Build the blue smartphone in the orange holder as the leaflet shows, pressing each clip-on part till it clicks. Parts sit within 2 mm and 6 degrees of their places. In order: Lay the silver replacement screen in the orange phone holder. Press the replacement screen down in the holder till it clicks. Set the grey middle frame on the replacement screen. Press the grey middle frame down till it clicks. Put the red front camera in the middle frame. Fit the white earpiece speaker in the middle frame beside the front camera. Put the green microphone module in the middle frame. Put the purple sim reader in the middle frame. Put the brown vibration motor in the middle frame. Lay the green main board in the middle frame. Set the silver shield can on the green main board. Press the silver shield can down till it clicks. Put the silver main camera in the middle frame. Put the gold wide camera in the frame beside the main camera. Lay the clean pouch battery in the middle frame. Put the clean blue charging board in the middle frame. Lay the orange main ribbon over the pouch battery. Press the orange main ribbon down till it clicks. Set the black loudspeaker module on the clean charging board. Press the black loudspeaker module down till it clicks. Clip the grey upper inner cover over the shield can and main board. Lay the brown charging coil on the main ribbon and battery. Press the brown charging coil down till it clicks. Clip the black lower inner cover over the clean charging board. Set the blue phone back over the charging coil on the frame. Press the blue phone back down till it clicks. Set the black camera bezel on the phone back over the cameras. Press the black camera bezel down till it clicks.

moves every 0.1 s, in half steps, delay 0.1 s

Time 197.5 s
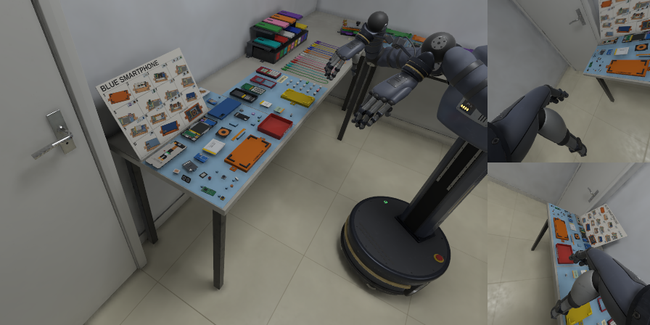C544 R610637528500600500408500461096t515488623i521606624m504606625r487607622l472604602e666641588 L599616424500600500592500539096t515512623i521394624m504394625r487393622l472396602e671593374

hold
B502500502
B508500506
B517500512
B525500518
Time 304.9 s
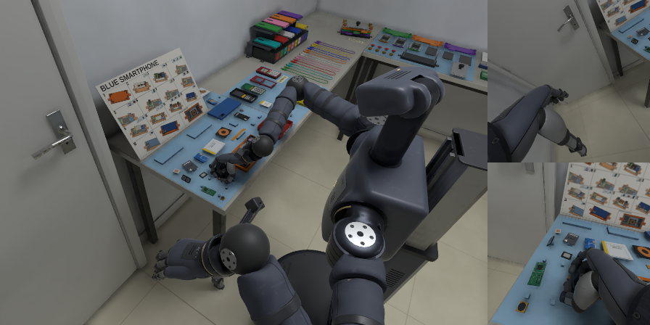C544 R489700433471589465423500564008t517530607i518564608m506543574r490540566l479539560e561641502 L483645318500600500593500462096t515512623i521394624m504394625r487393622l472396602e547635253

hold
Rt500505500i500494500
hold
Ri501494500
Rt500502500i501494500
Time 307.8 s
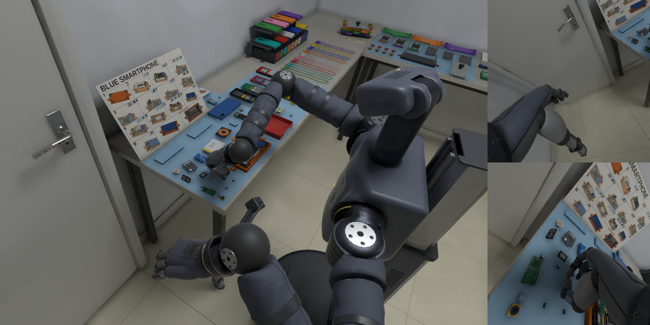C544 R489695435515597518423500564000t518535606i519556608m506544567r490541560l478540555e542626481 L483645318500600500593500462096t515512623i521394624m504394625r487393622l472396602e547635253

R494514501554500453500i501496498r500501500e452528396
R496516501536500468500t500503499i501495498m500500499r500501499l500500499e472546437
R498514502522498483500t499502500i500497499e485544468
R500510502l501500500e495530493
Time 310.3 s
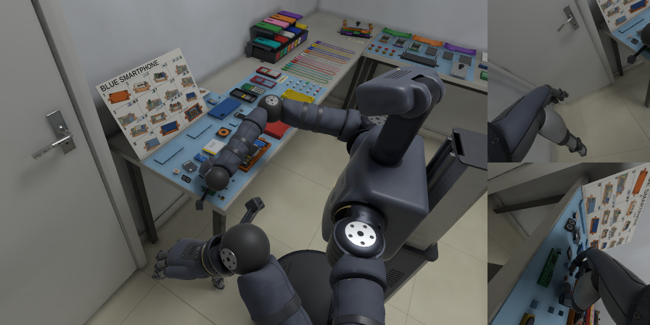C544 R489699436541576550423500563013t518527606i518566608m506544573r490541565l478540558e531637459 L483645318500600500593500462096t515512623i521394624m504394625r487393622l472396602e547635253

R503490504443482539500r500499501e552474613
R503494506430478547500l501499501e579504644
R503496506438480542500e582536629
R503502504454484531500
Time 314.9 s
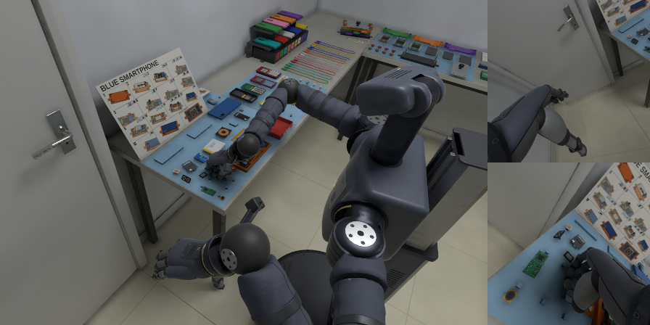C544 R488700436500600500411500546000t517534607i519555608m507544565r490541559l479541553e551640494 L483645318500600500593500462096t515512623i521394624m504394625r487393622l472396602e548635252

R500480500
R505470507
R513462520500498500500
R525464543e542474538
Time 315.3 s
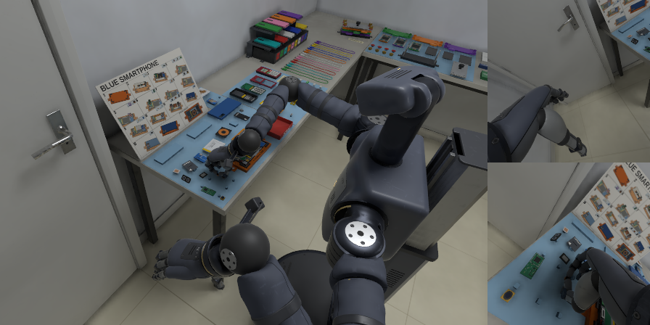C544 R489695437500600500411500546000t517534607i519555609m507544565r490541559l479541553e552638495 L483645318500600500593500462096t515512623i521394624m504394625r487393622l472396602e548635252

R543478568498496500500e572480558
R559490592496494501500
R570496613496492501500
R576498624498492500500e652506568
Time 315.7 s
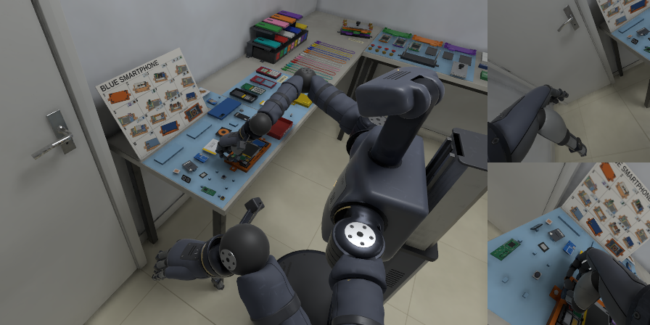C544 R499690453499600498409500542000t517534607i519555609m507544565r490541559l479541553e567635506 L483645318500600500593500462096t515512623i521394624m504394625r487393622l472396602e547635253

R578500626498492500500e664504552 Le502500498
R574502614498492500500e657508533
R564504601498494500500e636510516
R549508580498496500500e602508503
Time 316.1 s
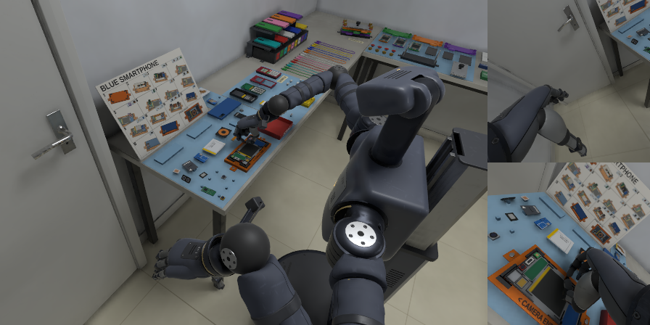C544 R515691479499600497407500537000t517534607i519555609m507544565r490541559l479541553e601636519 L483645319500600500593500462096t515512623i521394624m504394625r487393622l472396602e547635253

R530508552
R516508528
R506506511
hold
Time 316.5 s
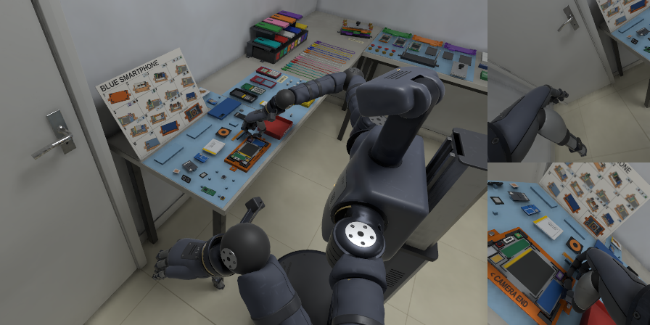C544 R521692489498600496406500535000t517534607i519555609m507544565r490541559l479541553e617638519 L483645318500600500593500462096t515512623i521394624m504394625r487393622l472396602e547635253

hold
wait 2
R500500500500498500500
hold
hold
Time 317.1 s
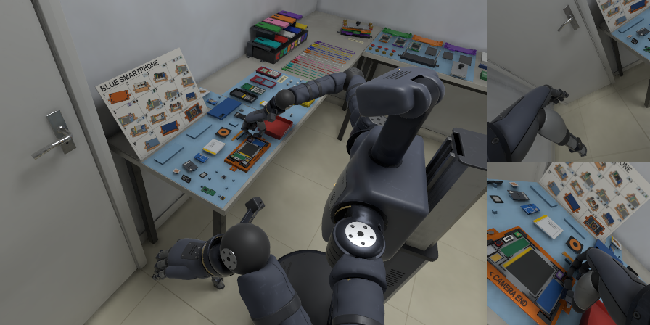C544 R521692489499600496406500535000t517534607i519555609m507544565r490541559l479541553e617638519 L483645318500600500593500462096t515512623i521394624m504394625r487393622l472396602e547635253

hold
R500502500
hold
R500506502500498500500
R500508502
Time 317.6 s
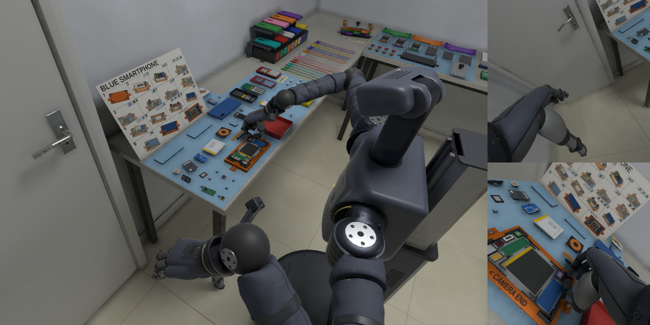C544 R521693489499600496406500535000t517534607i519555609m507544565r490541559l479541553e617638519 L483645318500600500593500462096t515512623i521394624m504394625r487393622l472396602e547635253

R502508500
R500506500
R500504500
R500502500
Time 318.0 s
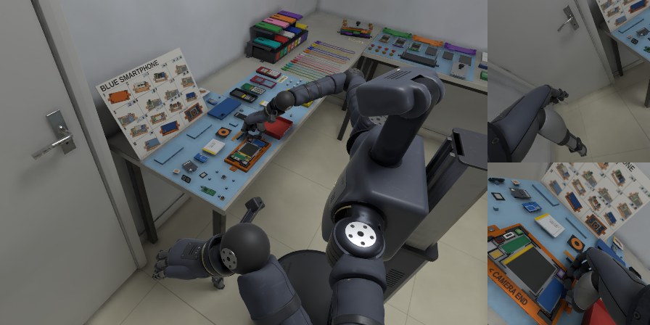C544 R521694490499600496406500534000t517534607i519555609m507544565r490541559l479541553e617638519 L483645318500600500593500462096t515512623i521394624m504394625r487393622l472396602e547635253

Rt501504498m500501500r500501499
hold
hold
Rt500502499i500498498
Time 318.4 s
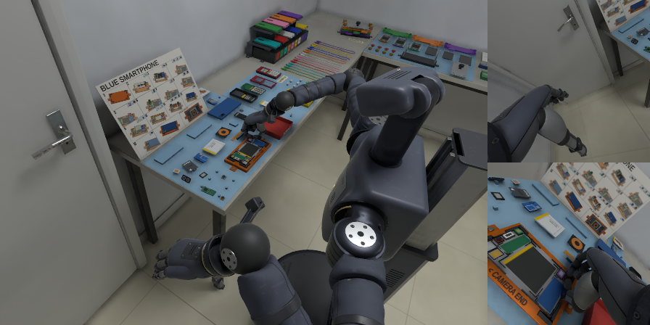C544 R521695490499600496406500534000t518534607i519555608m507544565r490542558l479541553e617638519 L483645318500600500593500462096t515512623i521394624m504394625r487393622l472396602e547635253

R500498500t499500500i500500501m500499500r500499500
R500496500t500498500i500502500
R500494500t500497500i500503500
R500492500t500497500i499506499m500500502r500500502l500500502
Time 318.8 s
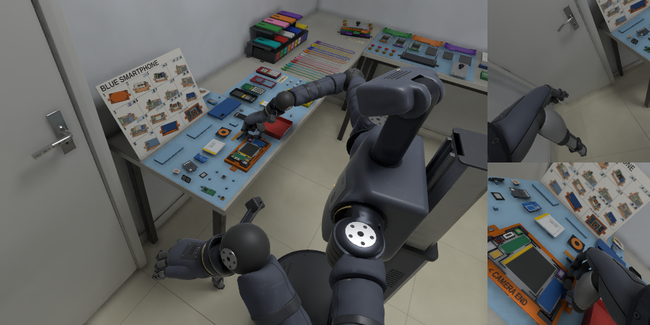C544 R521694490499600496406500534001t517534607i519555609m507544565r491541558l479541553e617638519 L483645318500600500593500462096t515512623i521394624m504394625r487393622l472396602e547635253

R500492500t500501500m500500505l500500503
R500490500m500500506r500500502l500500503
R500488500m500500506r500500502
R500490500m500499503l500500502
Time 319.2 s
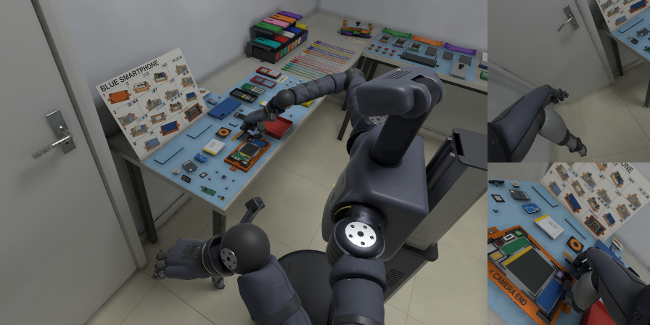C544 R521693490499600496406500534005t517532607i518561608m507543570r491541560l478540556e617638519 L483645318500600500593500462096t515512623i521394624m504394625r487393622l472396602e547635253

Rm500500502r499500502
R500498502r499500502
Rm499501501r500500502l500499501
Rr500500502
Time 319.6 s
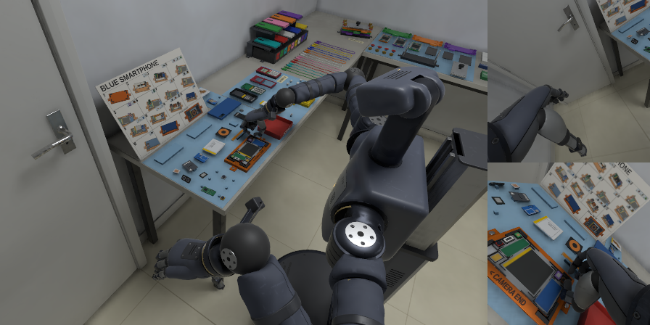C544 R521691490499600496406500534004t517533607i518561608m507543573r490541563l478540558e617638519 L483645318500600500593500462096t515512623i521394624m504394625r487393622l472396602e547635253

Rr500500502
R500500498t500495500i500504500l501500501
R495500491500494500500t500491501i499508500r500499501l501500501
R488498477500488500500r500499501
R476498459500476500500t499496500
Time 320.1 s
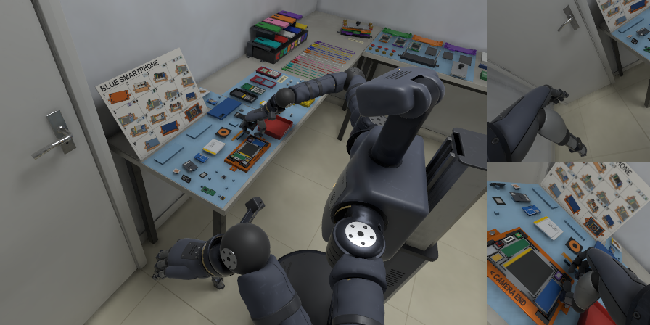C544 R520691489499600496405500532011t517529607i518565608m506544574r490541565l479539559e617638519 L483645319500600500593500462096t515512623i521394624m504394625r487393622l472396602e547635253

R464500439500464500500t500499499
R451500416500452502500t500500499
R442500400502442502500e412490495
R434500385502434502500e395488488
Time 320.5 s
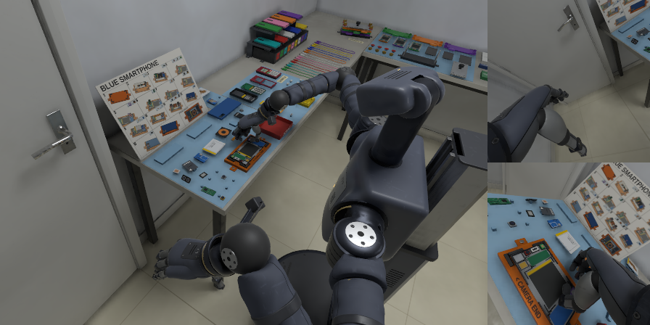C544 R513691476499600496400500507017t517525607i517569608m506544574r490540566l479539559e606637519 L483645319500600500593500462096t515512623i521394624m504394625r487393622l472396602e547635253

R429498377502428502500e379492476 Le502500500
R428500373502426500500e373496463
R430500375500426502500e373500449
R433500383500430502500 Le502498500
